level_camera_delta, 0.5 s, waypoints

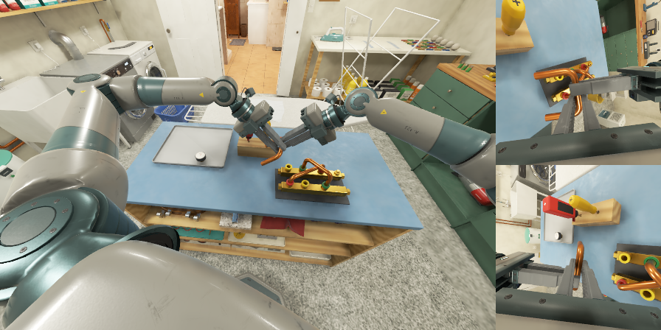R 122 409 449, -68 71 17, 69 70 -16, 15. L 112 403 422, 69 71 -16, 69 -70 -17, 16. Base. Head 28 49. Camera 619, 0 76 65, 100 0 0

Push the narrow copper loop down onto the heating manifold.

R500499500500500500485 L500500500500500500557 B500500500
